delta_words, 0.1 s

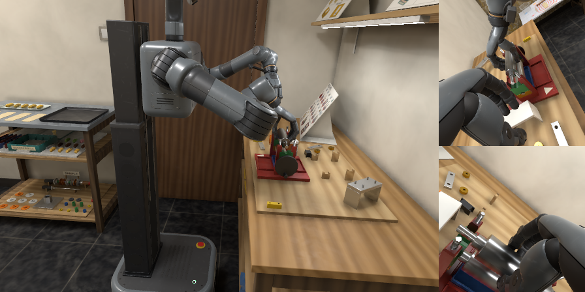R 271 380 1088, 0 100 1, 100 0 -5, 33, tips 17 21 124, 26 71 124, 6 71 125, -15 72 121. L 244 296 1326, 0 100 0, -21 0 98, 30, tips 17 -23 123, 26 -70 125, 6 -70 125, -15 -70 121. Base. Camera 1283, 2 37 93, 100 -4 0

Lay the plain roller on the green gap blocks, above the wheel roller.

R up 1 away 1 tipaway 0 close 15t503531490i499482495m500490497r500495499 L left 1 open 1t500500500i500500500r500500500 B500500500
